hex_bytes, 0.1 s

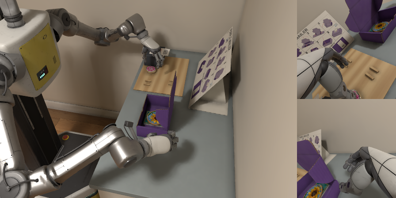R 49 760 620, 10 61 79, 100 -5 -8, 39, tips 14 23 134, 25 79 135, 6 78 135, -11 79 131. L 13 787 1148, 3 100 -2, -83 3 56, 76, tips 11 -5 134, 25 -97 135, 7 -97 135, -11 -44 71. Base. Camera 1689, 0 68 74, 100 1 0

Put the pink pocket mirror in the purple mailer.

8008008008008008009E780080080080080080080080080080080080075D85E8037FE7FD742449800800800800800800800800800800800800800800800
